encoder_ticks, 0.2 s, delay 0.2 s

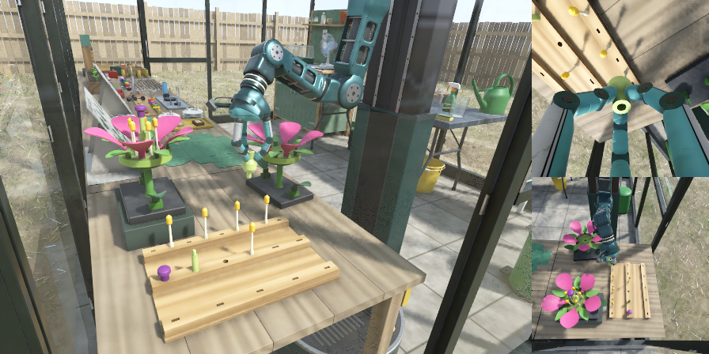R joints 6 3 114 19 -81 158, 451 5 225, 1 5 -100, -94 -35 -3, 14, tips 0 -13 151, 13 7 152, -15 8 152. Torso joints 826. Base. Camera 852 649 509, -53 -74 -41, -83 56 4
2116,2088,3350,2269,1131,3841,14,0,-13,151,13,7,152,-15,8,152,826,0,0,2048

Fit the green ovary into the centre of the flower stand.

2297,2025,3549,2367,952,3780,0,0,4,140,-13,-6,134,11,-6,133,826,0,0,2048
